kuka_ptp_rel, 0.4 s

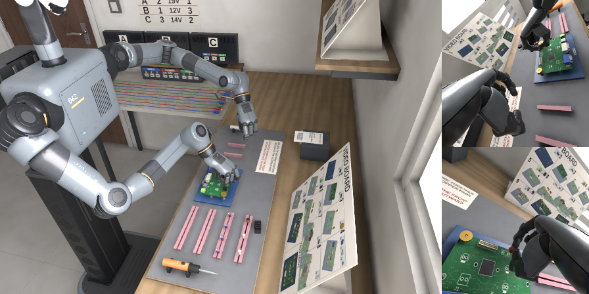R joints 39 8 -69 87 2 -93 92, 513 89 859, 0 -1 -100, 96 -28 0, 0, tips 17 36 107, 25 56 109, 6 45 64, -13 42 57. L joints 20 75 -31 105 95 -51 -37, 537 312 913, 0 0 -100, -55 83 0, 16, tips 17 -23 108, 26 -69 109, 6 -44 75, -13 -40 66. Torso joints 712. Base. Camera 752 -691 1653, -24 75 -61, 96 26 -6

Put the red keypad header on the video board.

R: PTP_REL {A1 0.22, A2 -0.94, A3 -0.38, A4 -1.64, A5 -0.09, A6 0.67, A7 0.39}
L: PTP_REL {A1 -0.03, A2 -0.03, A3 0.04, A4 -0.13, A5 0.12, A6 -0.02, A7 -0.17}
L: GRIP(16.0)
